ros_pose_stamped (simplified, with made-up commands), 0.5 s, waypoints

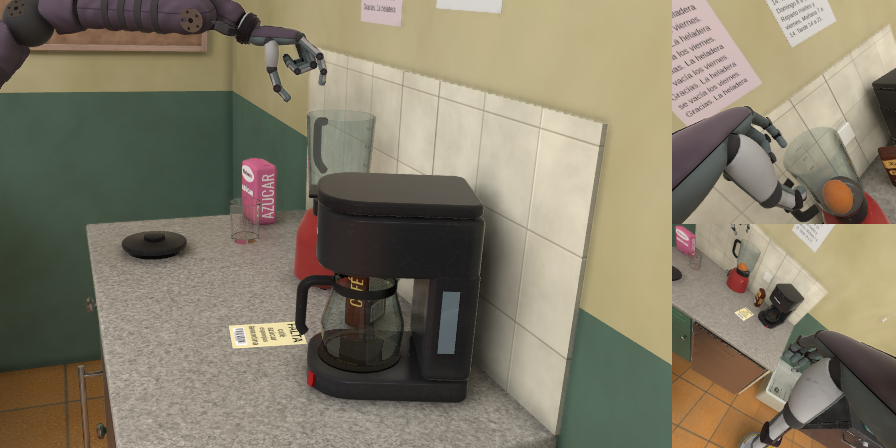R 514 -337 1385, 0 0 -100, 77 64 0, 114, tips 15 -24 137, 21 109 141, 4 109 141, -13 110 136, -28 111 118. L 737 557 1305, 46 5 -89, -84 -29 -45, 39, tips 15 -3 139, 15 -80 140, 7 -35 79, -9 -32 70, -22 -32 62. Camera 1288 -831 1496, -30 90 -31, 94 33 4
right_pose: {position: {x: 0.5135, y: -0.3374, z: 1.3850}, orientation: {x: -0.424, y: -0.906, z: -0.001, w: 0.001}}
right_gripper: {position: 0.1142}
right_thumb: {thumb_x: 0.0151, thumb_y: -0.0244, thumb_z: 0.1374}
right_index: {index_x: 0.0210, index_y: 0.1092, index_z: 0.1406}
right_middle: {middle_x: 0.0040, middle_y: 0.1095, middle_z: 0.1405}
right_ring: {ring_x: -0.0125, ring_y: 0.1100, ring_z: 0.1359}
right_little: {little_x: -0.0281, little_y: 0.1111, little_z: 0.1181}
left_pose: {position: {x: 0.7374, y: 0.5574, z: 1.3046}, orientation: {x: -0.784, y: 0.574, z: -0.176, w: 0.158}}
left_gripper: {position: 0.0395}
left_thumb: {thumb_x: 0.0151, thumb_y: -0.0031, thumb_z: 0.1395}
left_index: {index_x: 0.0150, index_y: -0.0804, index_z: 0.1404}
left_middle: {middle_x: 0.0069, middle_y: -0.0348, middle_z: 0.0792}
left_ring: {ring_x: -0.0087, ring_y: -0.0325, ring_z: 0.0697}
left_little: {little_x: -0.0224, little_y: -0.0320, little_z: 0.0622}

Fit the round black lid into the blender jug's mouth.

right_pose: {position: {x: 0.5139, y: -0.3372, z: 1.3849}, orientation: {x: -0.424, y: -0.906, z: -0.002, w: 0.001}}
left_pose: {position: {x: 0.5607, y: 0.5496, z: 1.2284}, orientation: {x: -0.702, y: 0.681, z: -0.206, w: -0.033}}
left_gripper: {position: 0.0417}
left_thumb: {thumb_x: 0.0151, thumb_y: -0.0019, thumb_z: 0.1394}
left_index: {index_x: 0.0150, index_y: -0.0821, index_z: 0.1405}
left_middle: {middle_x: 0.0069, middle_y: -0.0348, middle_z: 0.0794}
left_ring: {ring_x: -0.0087, ring_y: -0.0325, ring_z: 0.0699}
left_little: {little_x: -0.0224, little_y: -0.0320, little_z: 0.0624}
